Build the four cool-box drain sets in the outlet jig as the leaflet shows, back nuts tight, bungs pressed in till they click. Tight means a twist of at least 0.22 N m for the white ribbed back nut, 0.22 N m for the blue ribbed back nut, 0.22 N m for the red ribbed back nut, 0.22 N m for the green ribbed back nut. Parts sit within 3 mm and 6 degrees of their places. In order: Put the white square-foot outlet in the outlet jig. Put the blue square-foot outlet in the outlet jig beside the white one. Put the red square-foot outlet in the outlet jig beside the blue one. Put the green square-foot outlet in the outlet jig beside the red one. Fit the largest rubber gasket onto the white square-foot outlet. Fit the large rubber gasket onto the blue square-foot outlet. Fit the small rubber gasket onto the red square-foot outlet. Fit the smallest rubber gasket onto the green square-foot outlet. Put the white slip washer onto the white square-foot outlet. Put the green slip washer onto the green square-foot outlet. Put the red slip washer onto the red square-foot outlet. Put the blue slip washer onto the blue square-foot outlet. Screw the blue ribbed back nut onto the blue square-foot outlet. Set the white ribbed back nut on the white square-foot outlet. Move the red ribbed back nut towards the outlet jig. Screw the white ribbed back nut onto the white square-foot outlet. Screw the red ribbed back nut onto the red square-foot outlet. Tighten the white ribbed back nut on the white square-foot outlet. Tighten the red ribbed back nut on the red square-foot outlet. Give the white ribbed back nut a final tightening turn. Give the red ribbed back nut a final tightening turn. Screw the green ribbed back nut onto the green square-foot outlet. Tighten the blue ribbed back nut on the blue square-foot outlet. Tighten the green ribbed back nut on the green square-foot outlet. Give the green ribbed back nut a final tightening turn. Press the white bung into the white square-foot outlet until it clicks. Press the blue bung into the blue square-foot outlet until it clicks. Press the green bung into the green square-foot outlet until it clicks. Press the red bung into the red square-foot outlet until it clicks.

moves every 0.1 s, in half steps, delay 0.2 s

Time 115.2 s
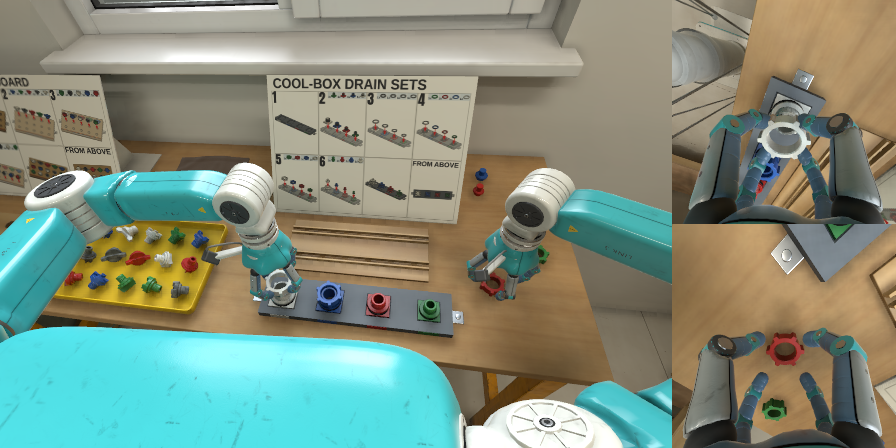C551 R564649333500600500510500600058t500464623i536500623m500536623r465500623e609583278 L464639330503600492415507553040t500527622i527500622m500473622r473500622e390595341

R498524499 L498510499500482500500
R500518500 L498508499500486500500
R498508499 L498508499500492500500
R498500499 L499510497i482499492m501518492r518499493
L499512497
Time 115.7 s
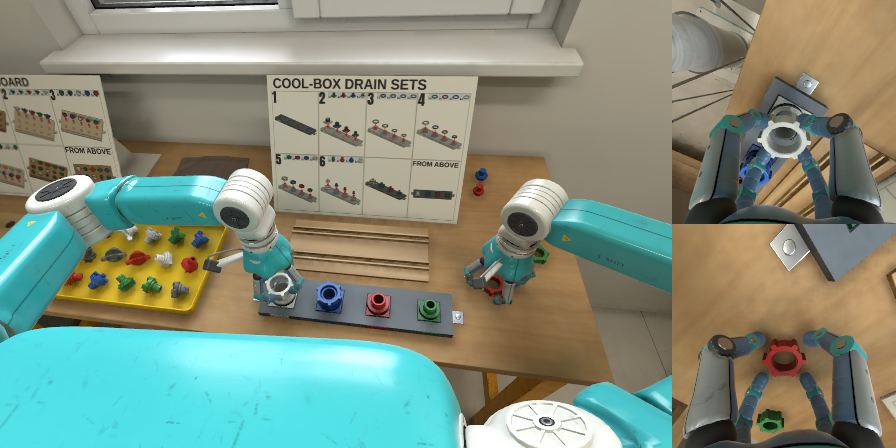C551 R564654333500600501507499600058t500464623i536500623m500536623r465500623e609586278 L463642330504600493409507541040t500527622i527500622m500473622r473500622e389597341

L499512497
L498506499
hold
L500500500
hold
Rt500505500i496500500m500496500r504500500 L500500500500508500500
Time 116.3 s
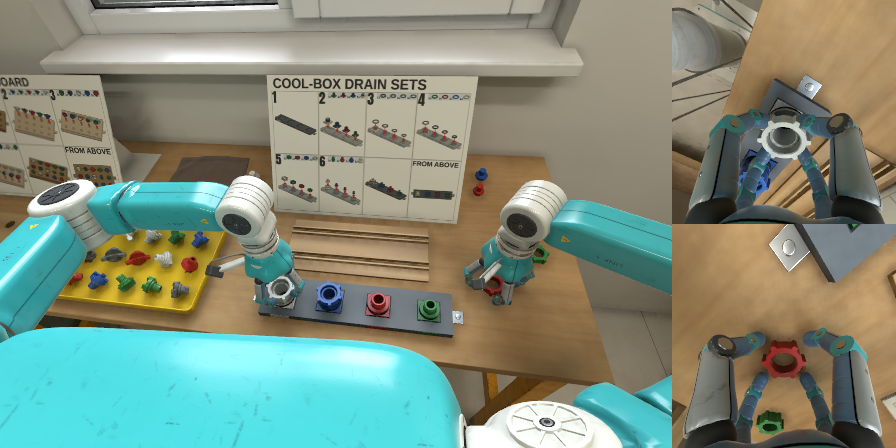C551 R564654333500600501507499600058t500464623i536500623m500536623r465500623e609586278 L463645330504600493409507541040t500527622i527500622m500473622r473500622e389599341

Rt500512500i488500500m500489500r512500500 L500500500500546500500i482499492m501518493r517499493
R500498500500498500500t500512500m500489500r512500500 L500502500500588500500i482499492m501518493r517499493
Rt500506500i493500500m500490500r505500500 L500502500500606500500i482499492m501518493r517499494
Ri499500500m500499500 L500502500498612499500
Rt500506498i491500497m500493498r508500497 L500502500498612499500
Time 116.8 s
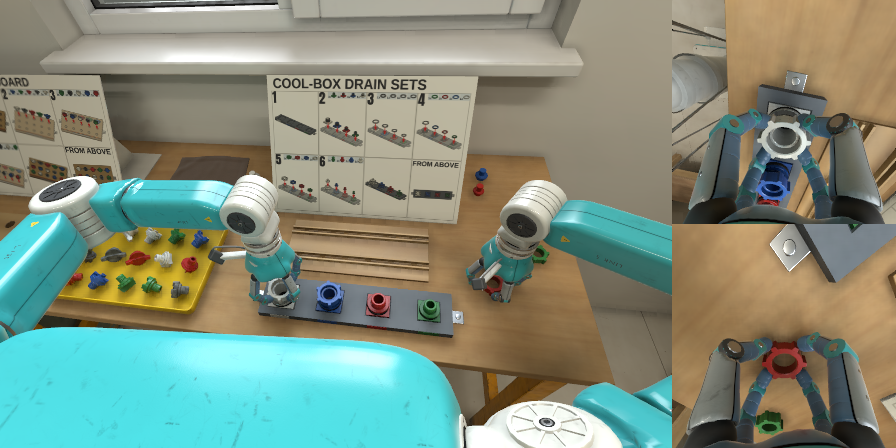C551 R564654333500600501506499600040t500474624i528500624m500527623r473500624e609586278 L463645330500600492443507582040t500527622i527500622m500473622r473500622e391597341

R500494500500498500500t500512495i484500493m500487494r517500493 L501502498500612500500i482499492m501518493r517499494
R497472498500490500500t500515493i479500490m500481491r522500490 L501502498500612500500i482499492m501518493r517499494
R491448496500478500500t500511495i482500493m500485494r514500494 L501502498500612500500i482499492m501518493r517499494
R465434491500458500500r514500494e497470512 L501502498500612500500i482499492m501518493r517499494
R435430486500440500500t500510496m500485494r515500494 L501502498500612500500i482499492m501518493r517499494
